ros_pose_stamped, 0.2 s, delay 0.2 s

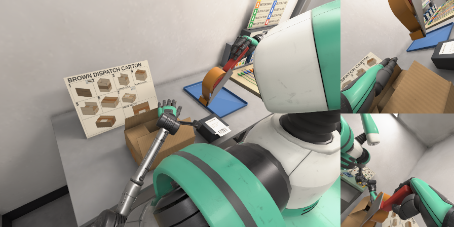R 427 -345 387, 1 76 -65, 0 65 76, 16, tips 13 31 124, 23 60 126, 7 63 126, -10 43 56, -22 42 51. L 444 -33 137, 27 -18 -95, -77 55 -32, 32, tips 55 -104 74, 25 -147 92, 5 -153 102, -17 -145 97, -39 -123 85. Base. Camera 0 312 692, 59 -46 -66, -56 -83 7
right_pose: {position: {x: 0.4275, y: -0.3451, z: 0.3874}, orientation: {x: 0.000, y: 0.909, z: 0.417, w: 0.006}}
right_gripper: {position: 0.0159}
right_thumb: {thumb_x: 0.0126, thumb_y: 0.0305, thumb_z: 0.1236}
right_index: {index_x: 0.0231, index_y: 0.0602, index_z: 0.1257}
right_middle: {middle_x: 0.0067, middle_y: 0.0628, middle_z: 0.1259}
right_ring: {ring_x: -0.0103, ring_y: 0.0429, ring_z: 0.0561}
right_little: {little_x: -0.0220, little_y: 0.0419, little_z: 0.0506}
left_pose: {position: {x: 0.4440, y: -0.0330, z: 0.1375}, orientation: {x: -0.455, y: 0.876, z: -0.142, w: 0.079}}
left_gripper: {position: 0.0316}
left_thumb: {thumb_x: 0.0552, thumb_y: -0.1037, thumb_z: 0.0743}
left_index: {index_x: 0.0252, index_y: -0.1473, index_z: 0.0917}
left_middle: {middle_x: 0.0047, middle_y: -0.1533, middle_z: 0.1018}
left_ring: {ring_x: -0.0174, ring_y: -0.1452, ring_z: 0.0969}
left_little: {little_x: -0.0395, little_y: -0.1231, little_z: 0.0847}
base: {forward: 0.0000, left: 0.0000, turn_left: 0.000}

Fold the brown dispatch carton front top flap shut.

right_pose: {position: {x: 0.4267, y: -0.3448, z: 0.3890}, orientation: {x: 0.001, y: 0.906, z: 0.423, w: 0.005}}
right_gripper: {position: 0.0013}
right_thumb: {thumb_x: 0.0187, thumb_y: 0.0613, thumb_z: 0.1115}
right_index: {index_x: 0.0211, index_y: 0.0442, index_z: 0.1188}
right_middle: {middle_x: 0.0057, middle_y: 0.0448, middle_z: 0.1159}
right_ring: {ring_x: -0.0106, ring_y: 0.0424, ring_z: 0.0559}
right_little: {little_x: -0.0216, little_y: 0.0419, little_z: 0.0505}
left_pose: {position: {x: 0.4183, y: -0.0328, z: 0.1082}, orientation: {x: -0.453, y: 0.876, z: -0.142, w: 0.082}}
left_gripper: {position: 0.0188}
left_thumb: {thumb_x: 0.0549, thumb_y: -0.1035, thumb_z: 0.0748}
left_index: {index_x: 0.0282, index_y: -0.1434, index_z: 0.0967}
left_middle: {middle_x: 0.0042, middle_y: -0.1536, middle_z: 0.1014}
left_ring: {ring_x: -0.0174, ring_y: -0.1455, ring_z: 0.0968}
left_little: {little_x: -0.0399, little_y: -0.1228, little_z: 0.0853}
